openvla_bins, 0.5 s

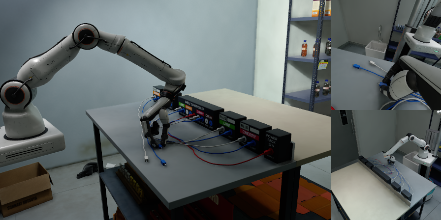R -25 137 1218, 20 98 -7, -94 17 -28, 0, tips 22 53 176, 23 82 177, 9 61 101, -14 57 90, -30 56 81. Base. Camera 492, -4 -96 -28

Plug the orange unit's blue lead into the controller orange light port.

128 105 127 127 120 125 0 127 124 130 127 131 130 128 128 123 128 129 123 128 129 124 128 128 128
